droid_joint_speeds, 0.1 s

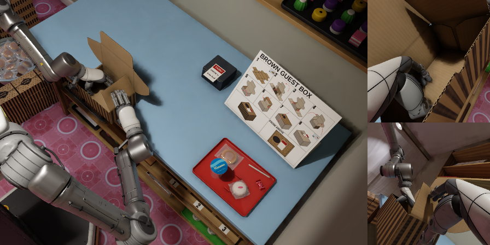R joints 17 56 -58 113 19 20 23, 506 -94 921, 34 74 -58, 24 53 82, 102, tips 9 -8 133, 24 110 135, 7 110 136, -11 111 132. L joints 61 49 -102 116 10 -49 91, 543 76 818, -1 -5 -100, -89 46 -2, 55, tips 13 -15 134, 25 -86 135, 6 -85 135, -11 -86 131. Torso joints 771. Base. Camera 15 -765 2213, 42 29 -86, 67 -73 8

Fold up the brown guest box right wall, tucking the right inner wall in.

[0.01, 0.00, -0.01, -0.02, 0.00, 0.01, 0.00, 0.01, 0.000, 0.000, 0.000, 0.000, 0.000, 0.000, 0.000, 0.000, 0.000, 0.000, 0.000, 0.000, 0.00, 0.00, 0.00, -0.01, 0.00, 0.01, 0.00, 0.48, 0.000, 0.000, 0.000, 0.000, 0.000, 0.000, 0.005, -0.013, -0.001, 0.000, 0.000, 0.000, 0.000, 0.000, 0.000, 0.00]
